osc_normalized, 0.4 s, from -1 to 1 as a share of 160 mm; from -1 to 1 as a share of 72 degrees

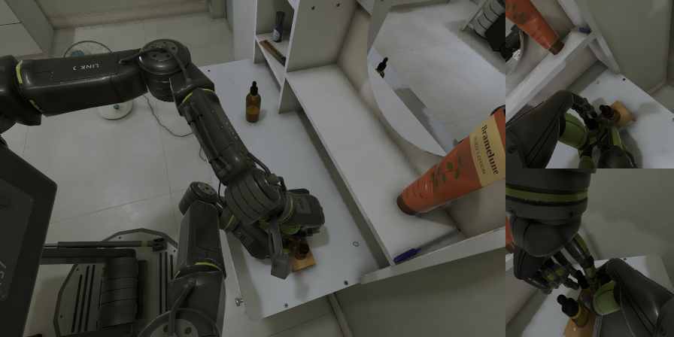R 569 -20 38, 87 13 -47, 15 -99 1, 5, tips 18 35 123, 15 65 124, 7 45 63, -10 43 56, -22 42 51. L 573 -24 67, -1 0 -100, -100 -4 1, 19, tips 19 -27 125, 25 -62 126, 5 -60 124, -10 -43 56, -22 -41 51. Base. Camera 428 -161 594, 13 50 -86, 98 -19 4

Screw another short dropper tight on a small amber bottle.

[0.000, 0.000, 0.000, 0.000, 0.000, 0.000, 1.00, 0.000, 0.000, 0.000, 0.000, 0.000, 0.000, 0.000, 0.000, 0.000, 0.000, 0.000, 0.000, 0.000, 0.000, 0.000, 0.000, 0.000, 0.000, 0.000, 0.001, 0.031, 0.39, -0.017, 0.005, 0.001, -0.005, -0.017, -0.001, 0.003, -0.020, 0.003, 0.003, 0.015, 0.038, 0.003, 0.012, 0.022, 0.000, 0.000, 0.000]
